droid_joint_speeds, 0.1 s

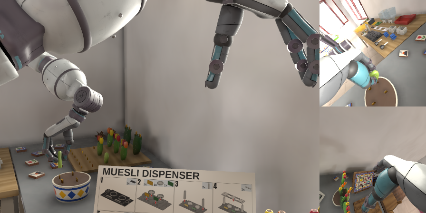R joints 71 69 -32 92 47 -91 42, 697 -651 561, 8 -6 -99, 80 -59 10, 119, tips 21 -14 152, 30 130 154, 6 130 155. L joints 90 48 -107 108 105 -92 -128, 457 233 153, 1 2 -100, 99 -12 1, 8, tips 22 -44 153, 34 -72 154, 9 -73 154. Torso joints 558. Camera 363 -1115 629, 34 92 -21, 94 -35 1

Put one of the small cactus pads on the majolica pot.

[0.00, -0.01, 0.00, -0.01, -0.01, 0.00, 0.00, 0.00, 0.000, 0.000, 0.000, 0.000, 0.000, 0.000, 0.000, 0.000, 0.000, -0.04, -0.02, -0.01, -0.04, -0.02, 0.02, -0.02, 1.00, 0.000, 0.000, 0.000, 0.000, 0.000, 0.000, 0.000, 0.000, 0.000, 0.000]
